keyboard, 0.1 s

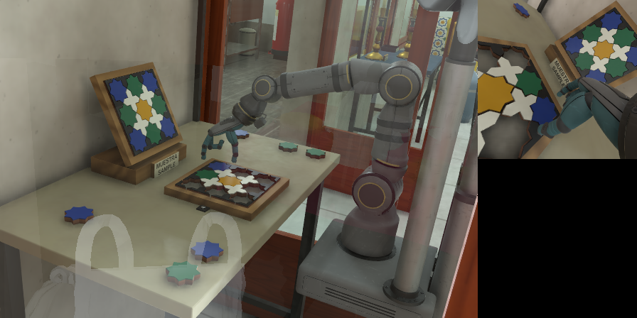R -12 484 1213, 0 100 0, -100 0 7, 44, tips 13 1 104, 12 79 105, 5 37 60. Base. Camera 533, 3 37 93, 100 -8 0

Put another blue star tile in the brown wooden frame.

> d4 r2 w21 e2 x1
